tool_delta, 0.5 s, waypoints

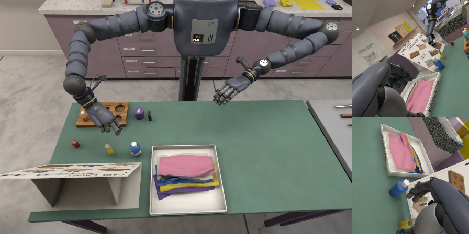R -257 679 444, 0 100 0, 81 0 -59, 61, tips 15 9 125, 24 85 126, 6 85 125, -10 40 66, -21 39 60. L 219 621 561, -44 84 -32, 71 54 45, 65, tips 15 -7 124, 21 -87 126, 4 -87 125, -12 -88 121, -27 -89 109. Base. Camera 826, 2 80 59, 100 -3 0

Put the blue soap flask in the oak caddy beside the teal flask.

R512572507500500431500t500500500i500500500m500500500r500500500l499500500 L500500500500500500501t500500500i500500500m500500500r500500500l500499500 B500500500
